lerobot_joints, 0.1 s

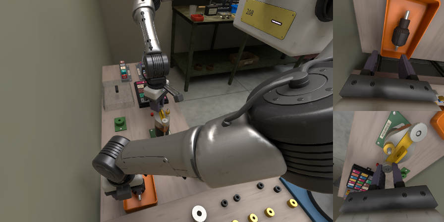R joints 82 13 -116 98 77 -64 -44, 437 -2 163, 0 0 -100, 72 70 0, 21. L joints 78 31 -120 68 -86 53 -54, 589 264 101, 0 0 -100, -100 4 0, 50. Torso joints 525. Base. Camera 542 468 591, -21 -69 -69, -96 27 3
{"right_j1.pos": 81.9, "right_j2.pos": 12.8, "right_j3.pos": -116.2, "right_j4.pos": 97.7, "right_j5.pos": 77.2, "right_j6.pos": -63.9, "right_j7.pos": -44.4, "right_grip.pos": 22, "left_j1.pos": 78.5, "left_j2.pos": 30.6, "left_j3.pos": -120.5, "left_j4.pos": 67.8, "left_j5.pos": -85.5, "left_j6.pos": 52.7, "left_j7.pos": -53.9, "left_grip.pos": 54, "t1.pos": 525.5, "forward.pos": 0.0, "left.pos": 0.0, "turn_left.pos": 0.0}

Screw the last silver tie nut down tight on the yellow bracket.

{"right_j1.pos": 80.3, "right_j2.pos": 14.0, "right_j3.pos": -114.3, "right_j4.pos": 98.8, "right_j5.pos": 75.5, "right_j6.pos": -65.7, "right_j7.pos": -20.4, "right_grip.pos": 0, "left_j1.pos": 78.4, "left_j2.pos": 30.6, "left_j3.pos": -120.5, "left_j4.pos": 67.8, "left_j5.pos": -85.5, "left_j6.pos": 52.7, "left_j7.pos": -53.9, "left_grip.pos": 54, "t1.pos": 525.7, "forward.pos": 0.0, "left.pos": 0.0, "turn_left.pos": 0.0}
